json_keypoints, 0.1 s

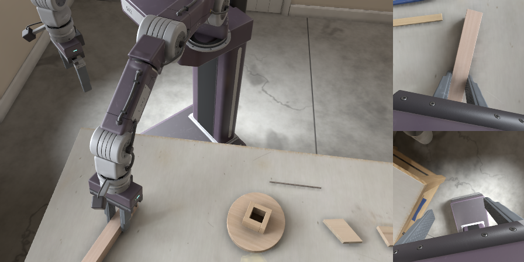R 433 50 106, 0 0 -100, 0 -100 0, 110. L 556 480 19, 19 10 -98, 44 -90 0, 29. Camera 627 891 861, -37 -49 -79, -80 60 0
{"right": {"points": [433.2, 50.3, 225.8, 432.8, 115.0, 105.6, 432.9, -15.0, 105.9]}, "left": {"points": [533.6, 468.7, 136.5, 567.1, 458.0, 19.2, 545.6, 502.3, 19.3]}}

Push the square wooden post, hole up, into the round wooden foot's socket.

{"right": {"points": [432.6, 49.9, 226.0, 432.4, 114.8, 105.9, 432.5, -15.2, 106.1]}, "left": {"points": [495.1, 450.0, 137.3, 522.0, 452.1, 19.9, 513.1, 470.4, 19.9]}}
